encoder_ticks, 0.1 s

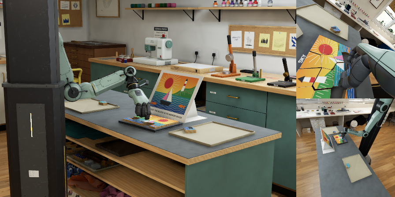R joints 59 11 97 -38 -104 82, 223 -470 37, 2 -3 -100, -87 -49 -1, 28, tips 21 24 129, 22 89 130, 8 53 89, -13 48 79. Torso joints 724. Base. Camera -2019 -658 599, 98 7 -20, 7 -100 0
2714,2176,3149,1614,863,2983,28,21,24,129,22,89,130,8,53,89,-13,48,79,724,0,0,2048

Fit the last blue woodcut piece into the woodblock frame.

2714,2178,3154,1613,858,2979,28,21,24,129,22,89,130,8,52,89,-13,48,79,724,0,0,2048
